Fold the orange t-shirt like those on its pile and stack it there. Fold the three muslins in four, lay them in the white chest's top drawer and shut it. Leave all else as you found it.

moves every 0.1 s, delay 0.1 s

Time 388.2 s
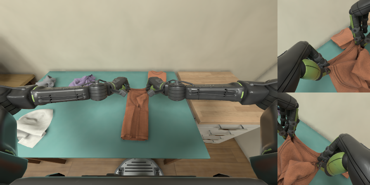C548 R513604353470591529474463589000t515534624i521547624m503547625r487547621l472549609e607554297 L483604353530591529474537411000t515463625i521450626m504449626r487453622l472451609e389559294 E500548

R499491484505500502500 L499491484505500498500
R500495489503500501500 L499495490503500499500
L500498496
hold
hold
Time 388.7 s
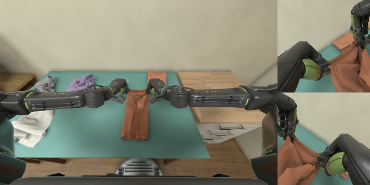C548 R513601347468588536476456586000t515534624i521547624m503547625r487547621l472549609e609557295 L482601347532588536475544414000t515463625i521450626m504449626r487453622l472451609e386561291 E500548

hold
B495500500
B482501500
B466502501
B455503501
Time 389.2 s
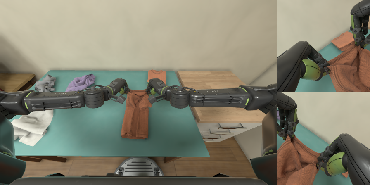C549 R513601346468588535475457587000t515534624i521547624m503547625r487547621l472549609e609557292 L482601346532588535475543413000t515463625i521450626m504449626r487453622l472451609e386561288 E500548

B454503501
B461502501
B476501500
hold
hold
